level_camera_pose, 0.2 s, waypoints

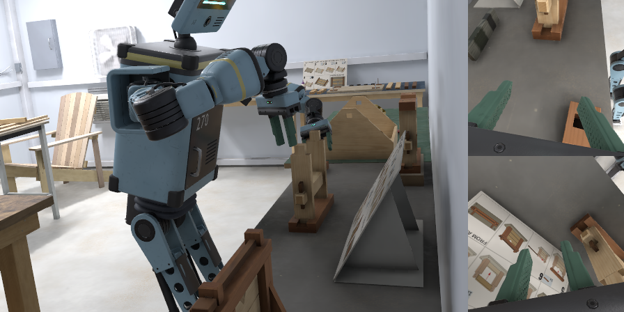R 106 264 1318, 14 99 4, -59 6 81, 36. L 271 436 1942, -8 61 -79, -92 27 29, 80. Base. Camera 561, -2 22 98, 100 9 0
R526566579514599504441506581036 L568609736492561421408527529080 B500500500

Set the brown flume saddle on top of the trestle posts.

L569612750489567426408522534080
